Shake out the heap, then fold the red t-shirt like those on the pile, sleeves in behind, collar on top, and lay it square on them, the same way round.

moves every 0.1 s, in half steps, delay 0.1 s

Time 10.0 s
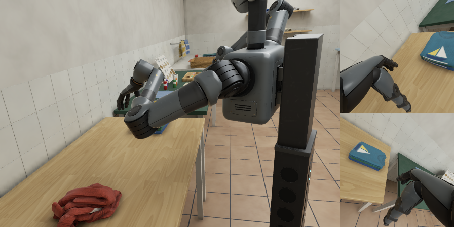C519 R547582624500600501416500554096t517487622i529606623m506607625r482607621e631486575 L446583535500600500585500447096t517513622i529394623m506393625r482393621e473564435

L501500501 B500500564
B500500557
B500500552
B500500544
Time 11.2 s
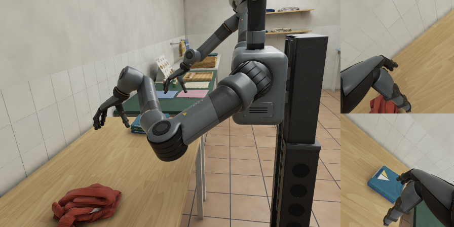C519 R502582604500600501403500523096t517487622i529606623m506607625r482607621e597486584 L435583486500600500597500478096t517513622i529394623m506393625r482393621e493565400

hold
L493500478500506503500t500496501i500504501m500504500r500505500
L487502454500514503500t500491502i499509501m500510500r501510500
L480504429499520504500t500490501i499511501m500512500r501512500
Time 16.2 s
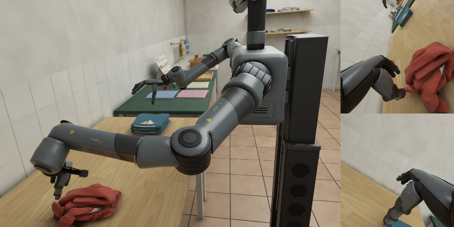C519 R455580574446583485416447513096t517487622i529606623m506607625r482607621e582530608 L404608418466594507511512401045t517484623i526423625m506422624r485422621e507563380

R431492406489508512500
R436498406486512506500
R442506403486514498500e405568466
R452516401485514490500e407564454
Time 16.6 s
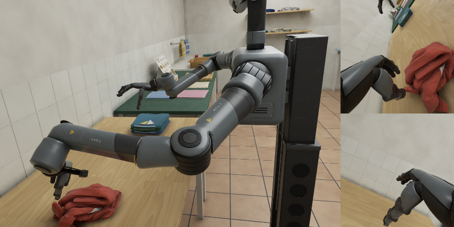C519 R439579554438576482422441522096t517487622i529606623m506607625r482607621e563546606 L403608418466594507511512401045t517484623i526423625m506422624r485422621e507563380

R464526396488514481500e408552447
R478532389492512476500e410544439
R492534386494508473500
R506536382500504470500
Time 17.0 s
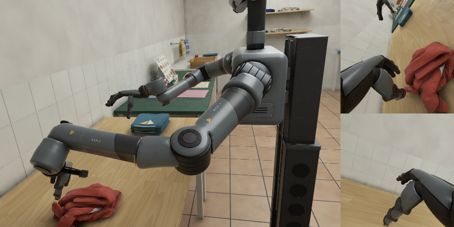C519 R431584531446582480418454535096t517487622i529606623m506607625r482607621e542558595 L403608418467594507511512401045t517484623i526423625m506422624r485422621e507563380

R520534381504502469500
R533532382507498468500
R540528391510496468500
R548526398512492468500
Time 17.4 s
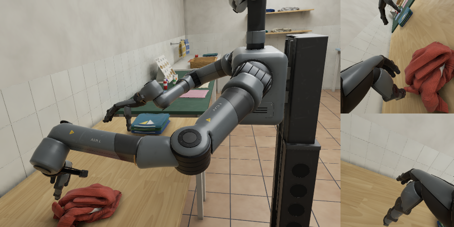C519 R435592505465592482411473536096t517487622i529606623m506607625r482607621e527563579 L403608418466594507511512401045t517484623i526423625m506422624r485422621e507563380

R553522408514490472500
R552516420514490478500
R551512430513492479500
R548510443513492482500
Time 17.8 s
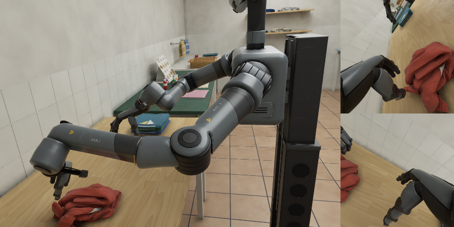C519 R446597485486599490405489529096t517487622i529606623m506607625r482607621e517563564 L403608418466594507511512401045t517484623i526423625m506422624r485422621e507563380

R540506455512492484500
R532504467511494488500
R523502477507494493500
R513500488
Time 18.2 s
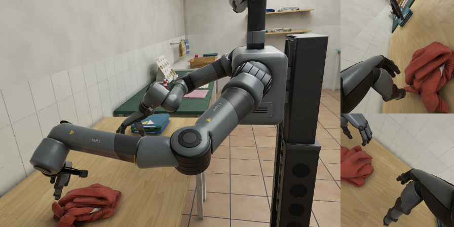C519 R455599475498600499403498523096t517487622i529606623m506607625r482607621e514563555 L403608418466594507511512401045t517484623i526423625m506422624r485422621e507563380

hold
R501500501501500499500
hold
hold
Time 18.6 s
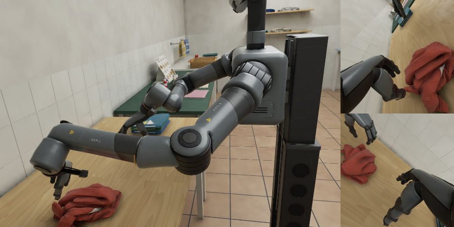C519 R457599474500600500402500522096t517487622i529606623m506607625r482607621e513563553 L403608418466594507511512401045t517484623i526423625m506422624r485422621e507563380

R495504490t500502501i500498501m500497500r500497500 L499500499499502499500t500498500i500503500m500502500r500503500
R488508481499498501500t500508502i499492501m500492500r501492500 L497502497499506499500t500495500i500505500m500505500r500505500
R481514473t500511501i499489501m500488500r501488500 L494504498497508497500r500505500
R478518467500496500500t500511501i499489500m500488500r501488500 L493506496497508497500i500504500m500505500r500504500
